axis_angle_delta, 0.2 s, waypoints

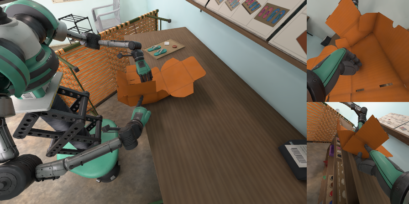R 473 -219 811, 16 37 -91, 36 84 41, 0, tips 39 83 86, 25 148 91, 6 40 64, -10 38 58, -22 38 54. L 522 31 817, 5 -11 -99, -16 98 -11, 0, tips 14 -54 119, 22 -54 125, 5 -42 119, -13 -55 121, -27 -57 109. Base. Camera 476 -617 1369, 10 66 -75, 98 -20 -4

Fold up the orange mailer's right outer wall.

right position: -2.4 -0.8 -1.0; rotation: 0.05 -0.01 -1.00 14.5; thumb: 0.0 0.0 0.0; index: -0.1 0.4 -0.7; middle: 0.0 0.0 0.0; ring: 0.0 0.0 0.0; little: 0.0 0.0 0.0
left position: -0.1 0.0 -0.3; rotation: 0.93 0.33 0.15 0.3; gripper: 0.0; thumb: 0.1 1.4 0.5; index: -0.1 -0.1 0.0; middle: -0.1 -1.2 0.7; ring: 0.0 0.1 0.0; little: 0.0 0.0 0.0
base: 0.0 0.0 0.0
